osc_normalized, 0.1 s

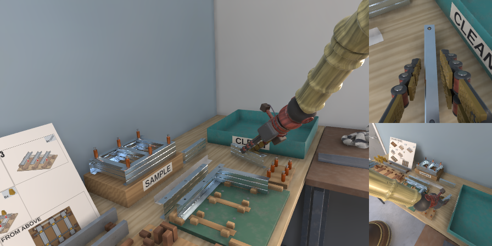R 359 -887 41, 53 -50 -68, -69 -72 -1, 29. Base. Camera 378 24 431, 23 -93 -30, -97 -22 -7

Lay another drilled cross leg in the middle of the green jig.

[0.000, 0.000, 0.000, 0.000, 0.000, 0.000, 1.00, 0.000, 0.000, 0.000]
